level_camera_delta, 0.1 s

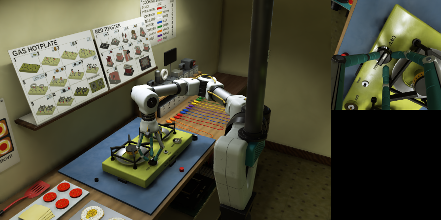R -73 804 1147, 3 100 2, -85 1 52, 28, tips 0 -21 200, 18 10 200, -18 10 199. Base. Camera 914, 0 44 90, 100 1 0

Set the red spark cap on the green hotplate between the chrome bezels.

R515486502500500500506t500497500i503502500m498501500 B500500500
